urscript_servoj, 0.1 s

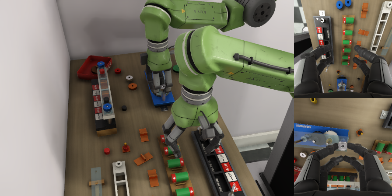R joints -10 -7 24 87 133 131 45, 444 -130 89, 0 0 -100, -14 99 0, 18, tips 18 -17 146, 18 17 146, -18 7 142, -18 -6 142. L joints -5 -22 50 82 125 142 -50, 426 165 150, 0 0 -100, 100 0 0, 55, tips 18 36 146, 18 -36 146, -18 -36 147, -18 36 146. Torso joints 834. Base. Camera 587 585 683, -11 -74 -66, -98 17 -3
servoj([-0.1810, -0.1200, 0.4165, 1.5141, 2.3174, 2.2798, 0.7885]) # right
rq_move(219) # right
set_thumb([0.018, -0.017, 0.146]) # right
set_index([0.018, 0.017, 0.146]) # right
set_middle([-0.018, 0.007, 0.142]) # right
set_ring([-0.018, -0.006, 0.142]) # right
servoj([-0.0950, -0.3896, 0.8790, 1.4256, 2.1767, 2.4723, -0.8704]) # left
rq_move(143) # left
set_thumb([0.018, 0.036, 0.146]) # left
set_index([0.018, -0.036, 0.146]) # left
set_middle([-0.018, -0.036, 0.147]) # left
set_ring([-0.018, 0.036, 0.146]) # left
set_torso([0.834])
set_base([0.000, 0.000, 0.0000])

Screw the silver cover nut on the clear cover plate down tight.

servoj([-0.1552, -0.1072, 0.3686, 1.5608, 2.3061, 2.2983, 1.2741]) # right
rq_move(248) # right
set_thumb([0.019, -0.006, 0.141]) # right
set_index([0.018, -0.001, 0.139]) # right
set_middle([-0.018, 0.001, 0.139]) # right
set_ring([-0.018, 0.000, 0.140]) # right
rq_move(142) # left
set_thumb([0.018, 0.035, 0.146]) # left
set_base([0.000, 0.000, -0.0001])
